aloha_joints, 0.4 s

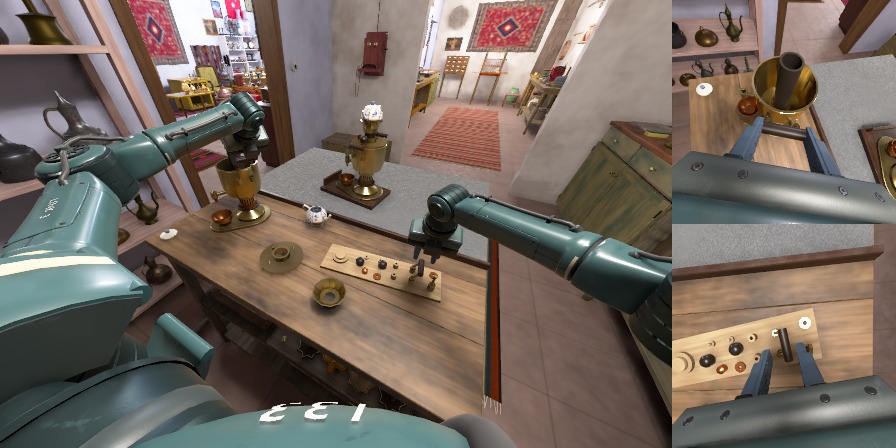R joints 85 -1 -97 57 78 -72 -129, 587 43 111, 25 4 -97, 15 -99 0, 33. L joints 94 67 -86 74 49 -84 -110, 547 619 284, 29 61 -74, 90 -43 0, 55. Torso joints 399. Base. Head 30 38. Camera 104 43 550, 68 39 -62, 49 -87 0
[1.643, 1.169, -1.499, 1.284, 0.863, -1.460, -1.913, 0.50, 1.488, -0.013, -1.694, 0.986, 1.365, -1.256, -2.245, 0.30, 0.399, 0.000, 0.000, 0.000, 0.517, 0.664]

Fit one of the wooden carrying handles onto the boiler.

[1.606, 1.168, -1.494, 1.205, 0.891, -1.386, -1.961, 0.41, 1.488, -0.012, -1.694, 0.988, 1.365, -1.256, -2.244, 0.30, 0.400, 0.000, 0.000, 0.000, 0.517, 0.664]
